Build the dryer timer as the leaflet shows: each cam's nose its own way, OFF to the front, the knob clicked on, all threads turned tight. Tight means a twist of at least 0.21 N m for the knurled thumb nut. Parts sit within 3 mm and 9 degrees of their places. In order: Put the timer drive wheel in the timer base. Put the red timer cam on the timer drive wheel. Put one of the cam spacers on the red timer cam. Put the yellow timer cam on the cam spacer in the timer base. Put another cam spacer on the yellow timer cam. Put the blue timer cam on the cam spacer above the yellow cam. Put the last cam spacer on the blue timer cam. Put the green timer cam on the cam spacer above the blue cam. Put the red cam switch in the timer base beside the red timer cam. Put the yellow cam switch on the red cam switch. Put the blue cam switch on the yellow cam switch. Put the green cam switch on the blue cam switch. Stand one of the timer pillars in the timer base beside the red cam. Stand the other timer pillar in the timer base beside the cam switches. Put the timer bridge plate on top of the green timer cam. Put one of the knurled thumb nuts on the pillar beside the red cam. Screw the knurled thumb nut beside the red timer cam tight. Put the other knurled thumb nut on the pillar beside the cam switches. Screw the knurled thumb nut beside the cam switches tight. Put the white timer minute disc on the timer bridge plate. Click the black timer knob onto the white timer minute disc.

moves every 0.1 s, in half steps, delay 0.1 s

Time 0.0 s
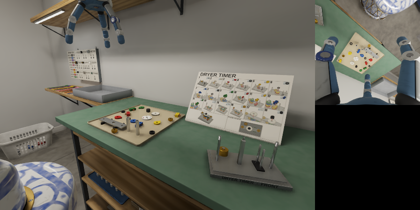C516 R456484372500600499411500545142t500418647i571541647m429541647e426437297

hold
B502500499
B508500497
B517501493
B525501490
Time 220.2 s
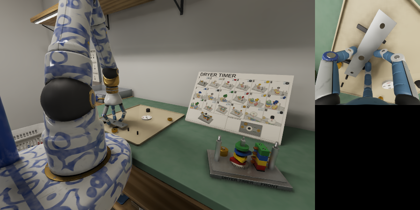C516 R444573428500600500559500581042t500463647i519514645m478514645e443447376

R512468492500508500500
R526460480500518500500
R545462467500530500500
R565472455500542500500
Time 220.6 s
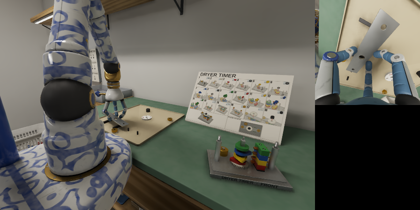C516 R448566425500600500566500575037t500465647i516514644m484514644e444444371

R577480447500550500500
R579484443498552500500
R579484443498552500500
R581484443500552498500
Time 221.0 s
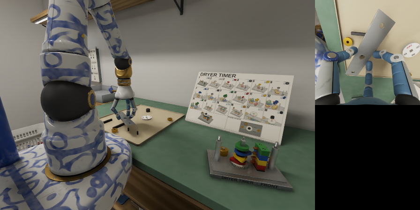C516 R467561412499600500591501541036t500465647i516514644m484515644e449439358

R581484443500552498500
R581484443498552500500
R581484445498552500500
R583482443498554498500
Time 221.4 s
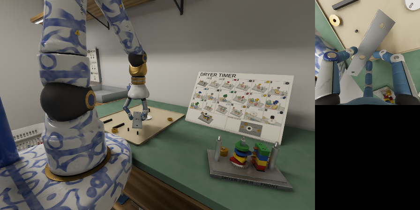C516 R482558401499600501600501506036t500465647i516514644m484515644e452438352

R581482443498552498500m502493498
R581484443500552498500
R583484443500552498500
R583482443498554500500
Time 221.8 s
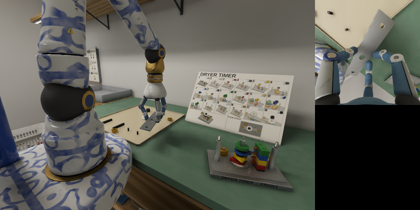C516 R500555388500600501594501467036t500465647i516514644m484515644e455437347

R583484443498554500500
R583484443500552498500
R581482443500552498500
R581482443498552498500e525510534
